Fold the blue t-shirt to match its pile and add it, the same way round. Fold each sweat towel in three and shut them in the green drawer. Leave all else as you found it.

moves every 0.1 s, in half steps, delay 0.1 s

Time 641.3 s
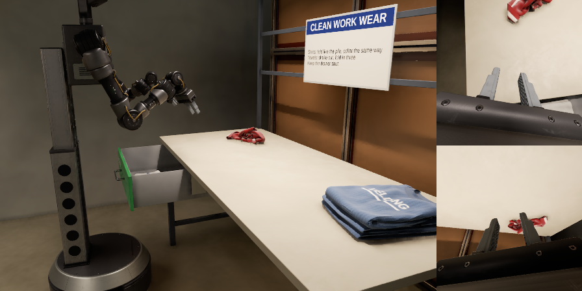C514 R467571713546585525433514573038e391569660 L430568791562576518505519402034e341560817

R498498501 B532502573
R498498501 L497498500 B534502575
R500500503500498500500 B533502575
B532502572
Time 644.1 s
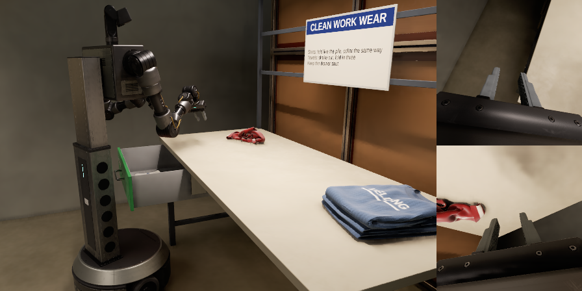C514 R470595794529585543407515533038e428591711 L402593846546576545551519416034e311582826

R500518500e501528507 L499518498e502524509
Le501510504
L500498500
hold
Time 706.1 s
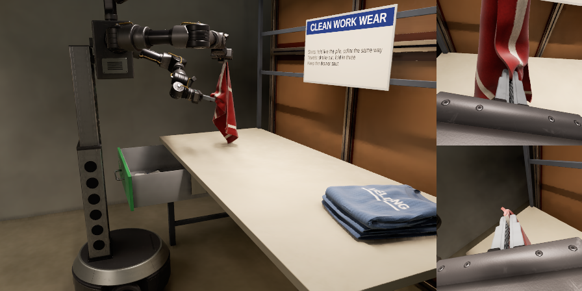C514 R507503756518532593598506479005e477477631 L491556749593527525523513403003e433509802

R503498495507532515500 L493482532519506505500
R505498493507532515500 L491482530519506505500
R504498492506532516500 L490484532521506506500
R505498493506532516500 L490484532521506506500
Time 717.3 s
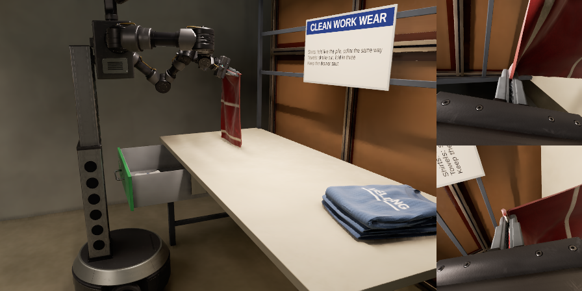C514 R524523742583541538463591484004e481479652 L500515801587541526460591488003e406538823

R469522487495500507500 L466520487499500506500
R467522488497502505500 L464522488498500507500
R467524488498502507500 L464524488498500507500
R467522486498500507500e502506512 L466522487498500507500
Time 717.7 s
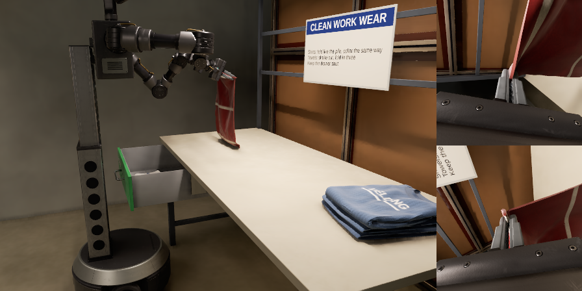C514 R518527740582545537459590482004e481483653 L494519799586545525457589487003e402547813

R466522484495500507500e501490520 L464520485499498506500e479528463
R464522485495502507500e502480527 L463522484498498507500e477522469
R467526488496502508500e503474529 L466524487498500507500e474520478
R467534488496502508500e502474527 L465532490498500507500e472526476
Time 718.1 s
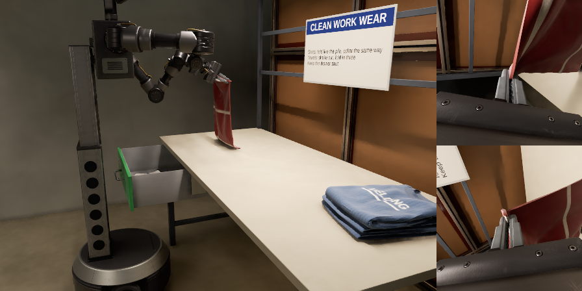C514 R510532736579549536455587480004e481482656 L485524795583550525452587485003e398553804

R468536490496500508500e500474528 L465534490498500507500e471524477
R469534487496500508500e500476528 L467534488498500510500e469522479
R467534486495500509500e500476531 L467534486498500510500e471520480
R467534486495500509500e497476534 L467534486498500507500e470520483
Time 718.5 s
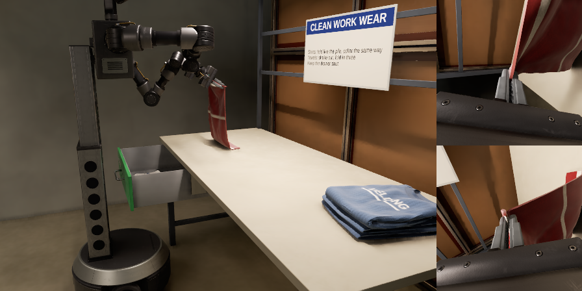C514 R503539734576554535450584478004e481477661 L478531793580555524447584484003e391558800

R469534487496500508500e497476537 L466534487498498507500e469518484
R466536487496502508500e497480537 L467536488498500510500e469518484
R469538487495500509500e495484535 L467538488498500510500e468516483
R469542487493500511500e496486532 L467542488496500511500e465518482
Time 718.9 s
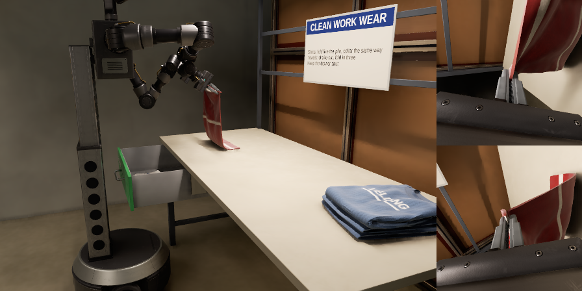C514 R496546731573559534446581476004e481473668 L472539790577560523443580483003e385562797

R470542489495500512500e494488531 L469542487496500511500e466516484
R469542487495500512500e496488529 L469542487496500511500
R469542487495500512500e496490529 L469542487496500511500
R469542487495500512500e496496527 L469544487497500513500
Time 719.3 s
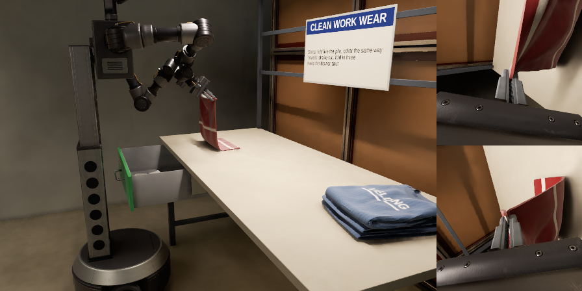C514 R490555729569566531440575473004e480471675 L465547788572566522437575481003e378565794

R470542489495500512500e497508518 L469542487497500513500
R469542487493500511500e499522511 L469542487496500511500e465510490
R469542487495500512500e501528504 L469542487496500511500
R469542487495500512500e501530502 L470542489496500511500e460500499
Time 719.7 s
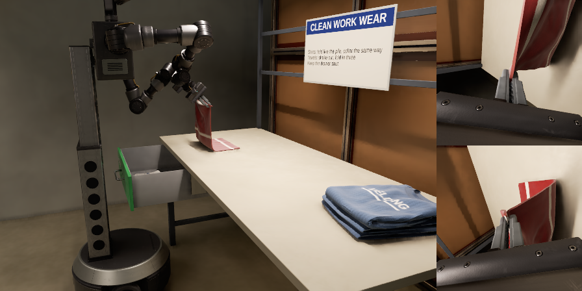C514 R484564726563572529434569470004e479472679 L458556785566572520431569479003e371569790

R469546487495500512500 L467544488497500513500e462502498
R470540489493500511500 L469540487496500511500e463496499
R469546487495500512500e500544490 L467546488497500513500
R470542489495500512500e500544487 L468544490497500513500e467506488
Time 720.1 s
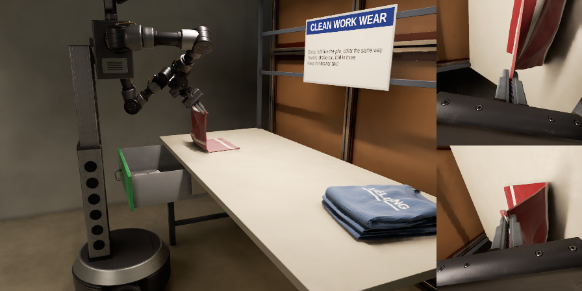C514 R477573724557578526429563468004e479479679 L452565782560578518426563477003e364569790

R470542486495500512500 L470542489497500513500e465500495
R471540487496500511500 L469540487496500511500
R467544486495500512500 L467544488495500512500
R467542488495500512500 L467542488495500512500
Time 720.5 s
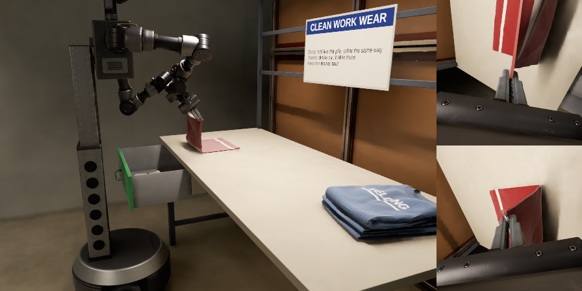C514 R471582721551583523424556466004e479487677 L445575780553583516421556476003e357570788

R469542487495500512500 L469542487497500513500
R469542487496500511500 L469542487497500513500
R466538487495500509500 L466540487496500511500
R464534485495500509500 L463534487496500508500
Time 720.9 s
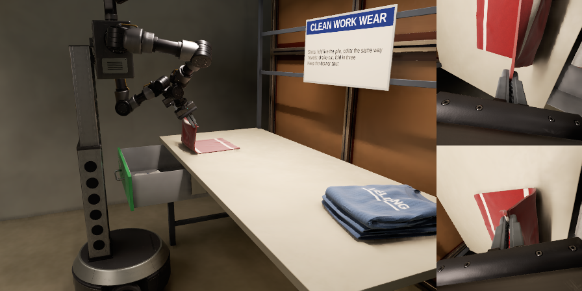C514 R464591718544587520420548464004e478494675 L439583777546588514416548474003e351571787

R462532485496500508500 L460532486498500507500
R463532487496500508500 L462532485498500507500
R462534485496500508500e488546489 L462534485498500510500
R463532484496500508500e486546486 L462532485498500510500
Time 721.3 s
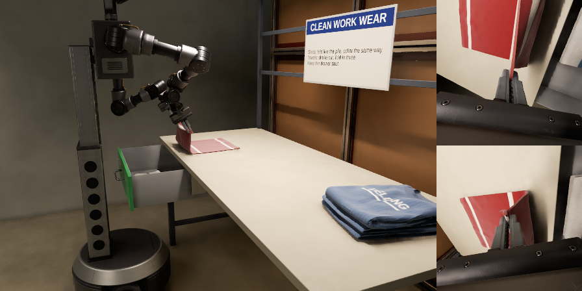C514 R456598716539590518418543463004e476501675 L431590774541590512414543474003e344571788

R463532484496500508500 L462532485496500508500
R466530487496500508500 L464530485498500507500
R477520491 L477520491
L492508499500500503500
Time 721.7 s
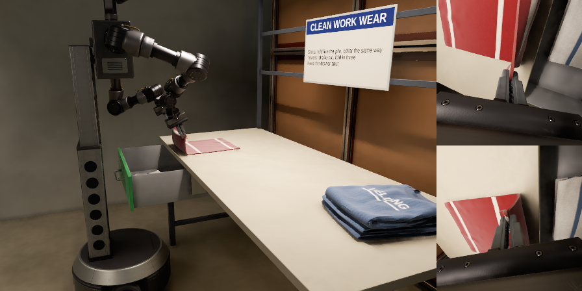C514 R449605713534593516415538462004e474510673 L423597771536593511412538473003e338570790

hold
L502500499
hold
hold
